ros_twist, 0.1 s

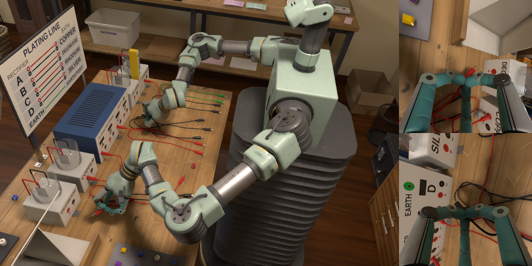R 571 -89 908, 59 -28 -76, -69 32 -65, 2, tips 0 -7 130, 8 3 133, -10 4 133. L 567 378 907, 45 44 -78, 56 54 63, 2, tips 0 7 130, 9 -4 132, -9 -4 132. Base. Camera 194 903 1829, 11 -71 -69, -98 -20 6

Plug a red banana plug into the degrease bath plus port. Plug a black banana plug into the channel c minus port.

right_twist: {linear: {x: 0.086, y: 0.062, z: -0.031}, angular: {x: -0.07, y: -0.15, z: 0.83}}
right_gripper: {position: 0.000}
right_thumb: {thumb_x: 0.000, thumb_y: 0.000, thumb_z: 0.000}
right_index: {index_x: 0.000, index_y: 0.000, index_z: 0.000}
right_middle: {middle_x: 0.000, middle_y: 0.000, middle_z: 0.000}
left_twist: {linear: {x: 0.085, y: 0.032, z: -0.030}, angular: {x: 0.06, y: -0.24, z: -1.38}}
left_gripper: {position: 0.000}
left_thumb: {thumb_x: 0.000, thumb_y: 0.000, thumb_z: 0.000}
left_index: {index_x: 0.000, index_y: 0.000, index_z: 0.000}
left_middle: {middle_x: 0.000, middle_y: 0.000, middle_z: 0.000}
cmd_vel: {linear: {x: 0.000, y: 0.000}, angular: {z: 0.00}}
